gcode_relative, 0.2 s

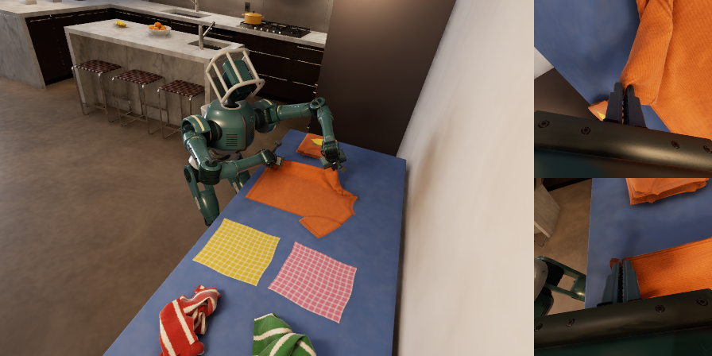R 261 133 897, -39 75 -52, 89 46 0, 3. L 518 279 942, -16 60 -79, -49 -74 -46, 4. Base. Camera 1235 -882 1761, -58 57 -57, 65 75 10

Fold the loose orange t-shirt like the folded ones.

T1 G91 G1 X5.5 Y-13.2 Z3.1 A2.2 B0.8 C0.0 S1.8
T2 G91 G1 X11.3 Y-21.5 Z0.8 A1.7 B-0.1 C0.1 S0.5
